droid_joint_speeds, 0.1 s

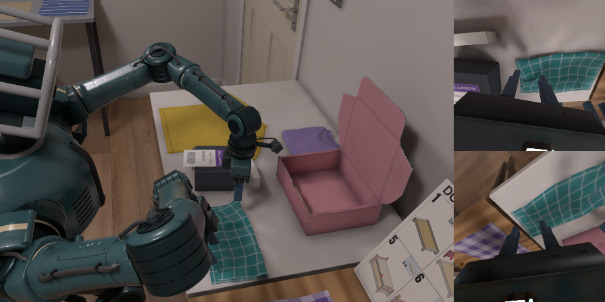R joints 129 30 -124 132 -96 63 -64, 384 -113 76, 37 -2 -93, 28 96 9, 42. L joints 107 19 -106 85 108 -82 45, 488 55 85, -2 -1 -100, -30 -95 1, 38. Torso joints 252. Base. Camera 249 -710 830, 20 76 -61, 97 -23 3

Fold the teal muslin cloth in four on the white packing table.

[0.00, -0.05, 0.01, 0.08, -0.16, -0.02, -0.10, 0.62, -0.01, -0.05, -0.01, -0.08, 0.01, 0.00, 0.30, 0.65, 0.000, 0.000, 0.000, 0.00]
